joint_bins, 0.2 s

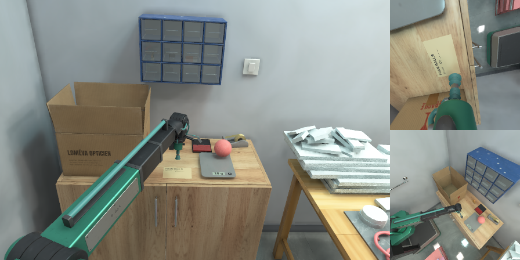R joints 24 95 128 108 0 -95 66, 700 -294 111, 0 0 -100, -100 0 0, 40. Torso joints 540. Camera -387 -285 825, 89 -7 -46, -5 -100 6

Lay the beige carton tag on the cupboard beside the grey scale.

done
